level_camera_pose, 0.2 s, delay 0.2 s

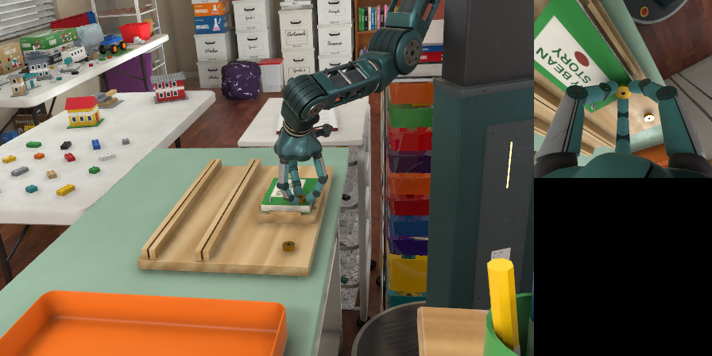R 32 501 1072, 0 100 0, 23 0 -97, 19, tips 0 -17 151, 15 9 152, -15 9 152. Base. Camera 1340, -3 39 92, 100 8 0
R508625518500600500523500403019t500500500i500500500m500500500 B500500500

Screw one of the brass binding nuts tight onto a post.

R508625518500600500524500403025t500497500i503501499m497502500
